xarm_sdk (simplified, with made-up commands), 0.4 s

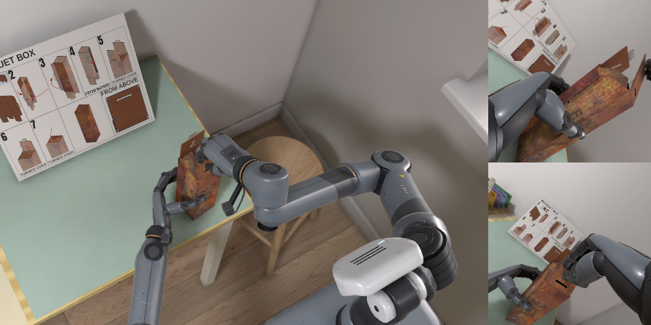R 518 4 313, 34 5 -94, 93 15 34, 5, tips 16 36 124, 24 57 124, 6 57 124, -13 57 121. L 548 24 154, 17 -99 -1, -99 -17 -2, 73, tips 16 2 124, 27 -88 126, 6 -87 125, -16 -87 121. Base. Camera 35 371 1482, 33 -33 -88, -50 -85 13
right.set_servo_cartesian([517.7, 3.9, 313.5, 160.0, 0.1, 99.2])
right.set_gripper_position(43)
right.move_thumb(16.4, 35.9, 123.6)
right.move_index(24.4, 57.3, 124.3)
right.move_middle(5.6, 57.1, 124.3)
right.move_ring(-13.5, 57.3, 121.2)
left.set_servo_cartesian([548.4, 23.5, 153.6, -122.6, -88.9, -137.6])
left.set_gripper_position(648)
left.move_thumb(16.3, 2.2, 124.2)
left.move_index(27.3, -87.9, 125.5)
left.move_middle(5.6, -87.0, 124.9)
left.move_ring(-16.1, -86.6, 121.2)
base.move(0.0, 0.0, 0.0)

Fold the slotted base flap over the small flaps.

right.set_servo_cartesian([542.7, 8.0, 281.6, 160.0, 0.1, 99.2])
right.set_gripper_position(40)
right.move_thumb(17.1, 36.0, 122.9)
right.move_index(24.3, 57.5, 124.3)
right.move_ring(-13.8, 57.2, 121.2)
left.set_servo_cartesian([549.0, 23.8, 152.4, -129.2, -89.0, -131.1])
left.set_gripper_position(518)
left.move_thumb(16.3, -8.8, 126.2)
left.move_index(28.3, -85.1, 126.2)
left.move_middle(5.6, -80.1, 124.6)
left.move_ring(-16.2, -82.4, 120.9)
